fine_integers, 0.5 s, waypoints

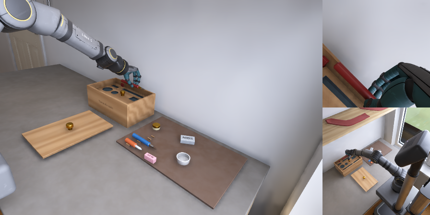R 718 124 134, 31 2 -95, 95 4 31, 9, tips 12 27 105, 18 49 105, 4 49 105. Base. Camera 126 -512 472, 70 55 -46, 65 -76 9
71788,12383,13429,20180,20954,3347,915,1228,2719,10463,1781,4855,10526,384,4932,10529,0,0,0

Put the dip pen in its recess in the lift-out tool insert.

71727,12328,9920,19672,21619,3585,0,1382,3871,10080,1688,4146,10274,323,4580,10422,5,5,0
